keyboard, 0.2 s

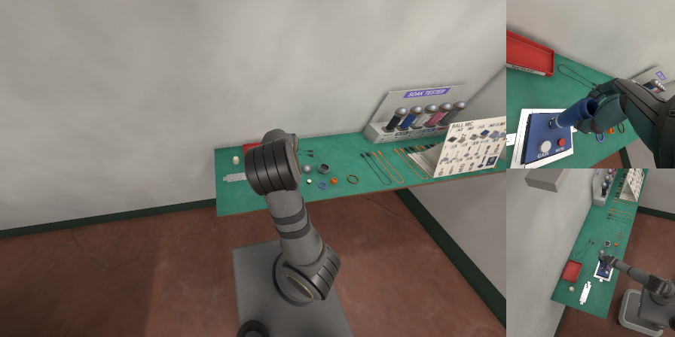R 162 590 538, -1 100 0, 51 1 86, 35, tips 14 14 105, 20 62 105, 5 61 105. Base. Camera 1558, 0 78 63, 100 0 0

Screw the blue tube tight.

> d1 e17 x15
